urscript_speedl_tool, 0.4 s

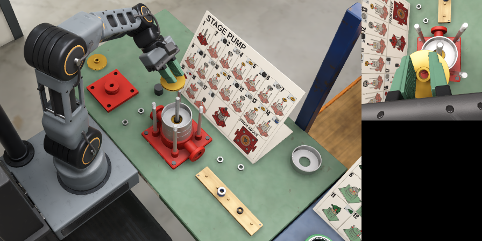R 1 980 766, 55 71 -44, -64 2 -77, 21. Base. Camera 1254, 2 85 53, 100 -2 0

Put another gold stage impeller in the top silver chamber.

speedl(in_tool([0.062, 0.066, 0.070, -0.27, 0.00, 0.27]), a=5)
rq_move(209)
set_base([0.000, 0.000, 0.000])
